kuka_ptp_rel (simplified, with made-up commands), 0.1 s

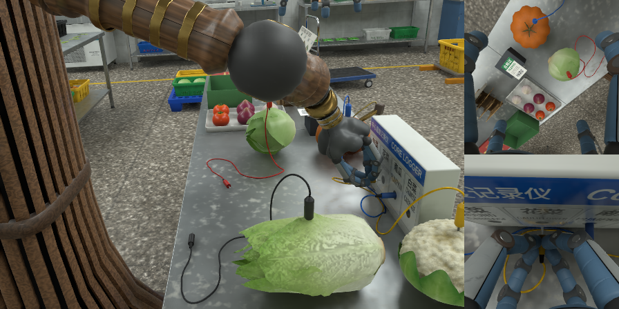R joints 20 70 -110 92 35 -67 -138, 748 42 74, 53 4 -85, -54 -76 -37, 11, tips 0 -13 176, 12 0 176, 3 17 177, -16 -3 177. L joints 63 97 -80 102 99 -98 130, 665 385 456, 0 0 -100, 0 -100 0, 195, tips 0 110 179, 110 0 179, 0 -110 179, -110 0 179. Torso joints 443. Camera 479 -912 571, -7 91 -41, 100 5 -5

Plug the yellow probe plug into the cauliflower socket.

R: PTP_REL {A1 -0.04, A2 0.05, A3 -0.16, A4 -0.05, A5 -0.43, A6 0.32, A7 -0.17}
R: GRIP(0.0)
